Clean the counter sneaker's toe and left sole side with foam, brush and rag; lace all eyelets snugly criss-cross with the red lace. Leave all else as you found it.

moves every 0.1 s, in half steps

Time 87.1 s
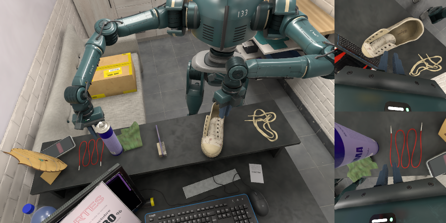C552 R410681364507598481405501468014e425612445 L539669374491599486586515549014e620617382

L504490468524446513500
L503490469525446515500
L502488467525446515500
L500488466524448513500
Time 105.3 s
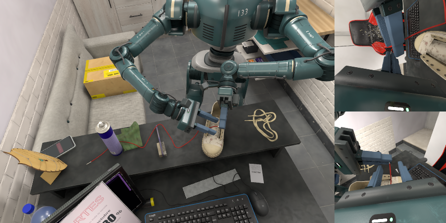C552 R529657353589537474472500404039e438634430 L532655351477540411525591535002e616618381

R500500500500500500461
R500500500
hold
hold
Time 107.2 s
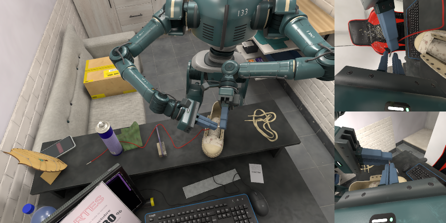C552 R528657353589537474472500404001e438634430 L533655350476541412524590536010e617618381

R492502506501500497500 L529504492516504506500
R475506517504502492500 L510518500538508513500
R454510532508502490500 L490526510554512518500
R435514543511502485500 L483530514561514521500
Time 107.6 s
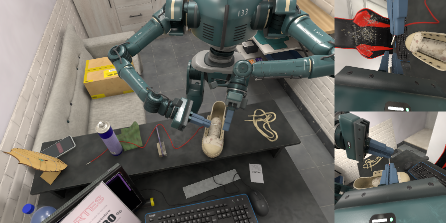C552 R521658357591532474471505404001e434636435 L534659351466563430519578560010e627618383

R433516544510502483500 L483528514562516523500
R439524542510502483500e468516559 L481526515563516524500
R456532531508500487500e481514540 L483524517563514524500
R475544517e495520521 L484524519565514523500
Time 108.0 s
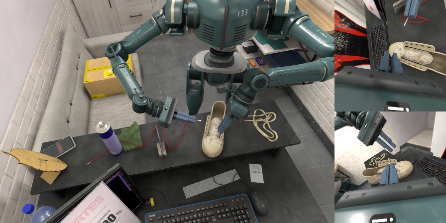C552 R510664365594524475471515405001e428640447 L531664354448580469517545587010e633621385

R492550506502500499500 L484520519565516523500
R500554500 L484520519563516524500
R502554499 L482516520563516524500
R500554500 L483516521565516523500
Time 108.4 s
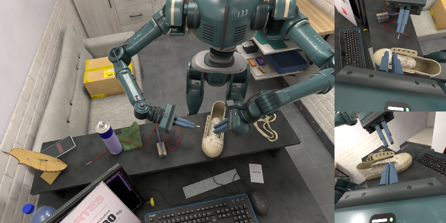C552 R510674366594524475471515406001e430646448 L528668357435576508523509597010e631630386

R500550500 L482526520553512520500
R503546501 L478544518531508513500
R504534499 L479552515513504505500
R509514499 L479544512
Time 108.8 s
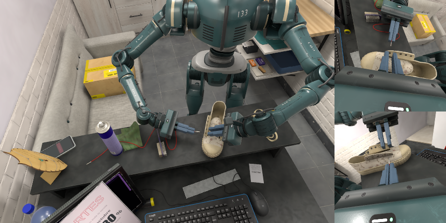C552 R510684365594524475471515406001e432651447 L523677361430564532530485594010e625640386

R510502498 L485528506
L492514503500500500500
hold
hold
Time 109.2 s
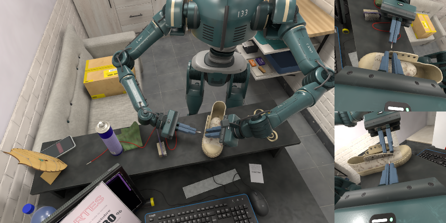C552 R511684365594524475471515406001e433651447 L521680362430564532530485594010e623642386

hold
hold
hold
hold
